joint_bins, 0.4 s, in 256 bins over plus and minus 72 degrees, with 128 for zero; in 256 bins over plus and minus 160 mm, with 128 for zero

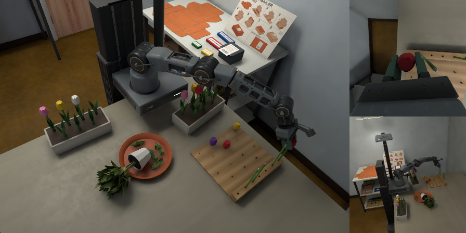R joints -26 73 29 -8 48 16, 731 309 186, 48 13 -87, 24 -97 -1, 34. Torso joints 515. Base. Camera 895 -476 1058, -49 41 -77, 59 81 5

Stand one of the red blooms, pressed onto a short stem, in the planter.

128 123 125 129 136 126 74 128 128 128 128
